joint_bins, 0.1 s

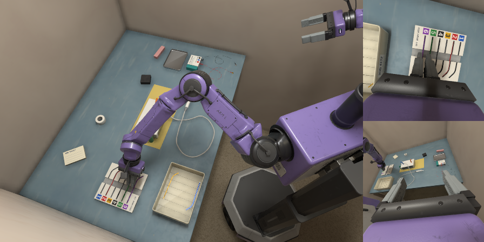R joints 155 80 58 134 111 48 -10, 419 -121 1235, 48 76 -44, 82 -57 -11, 94. L joints 118 20 -59 98 37 -36 -104, 217 699 880, -35 31 -88, 65 76 1, 10. Torso joints 745. Base. Camera -131 550 1894, 47 -13 -87, -35 -94 -5

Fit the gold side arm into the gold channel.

128 128 128 128 128 128 128 255 137 119 132 151 126 143 122 27 128 128 128 128
